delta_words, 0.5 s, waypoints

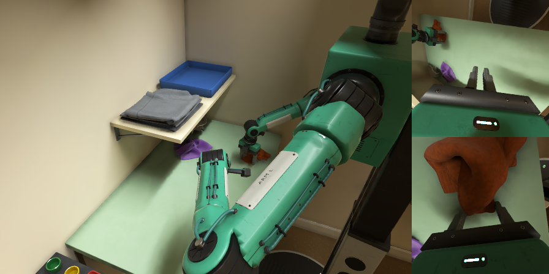R 248 940 1158, 0 100 1, 76 0 -65, 68. L 72 684 703, 19 87 46, -32 50 -80, 13. Base. Camera 953, 1 56 83, 100 -2 0

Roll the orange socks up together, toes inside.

R right 0 close 6 L right 0 B500500500
